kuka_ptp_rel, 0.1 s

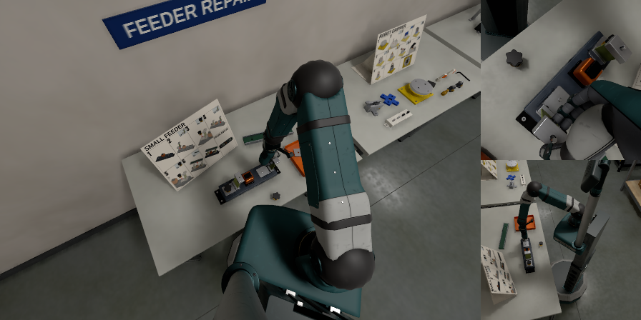R joints -30 57 111 9 -109, 443 175 999, 48 -38 -79, -58 54 -61, 33, tips 16 22 125, 22 69 126, 4 70 125. Torso joints 936. Base. Head 19 65. Camera -2 193 1866, 41 14 -90, 32 -95 0

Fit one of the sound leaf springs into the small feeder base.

PTP_REL {A1 -0.32, A2 -0.70, A3 0.54, A4 0.14, A5 0.32}
GRIP(64.6)
SET_thumb({thumb_x -0.5, thumb_y -3.1, thumb_z 0.0})
SET_index({index_x 0.0, index_y 4.9, index_z 0.0})
SET_middle({middle_x 0.0, middle_y 4.8, middle_z 0.0})
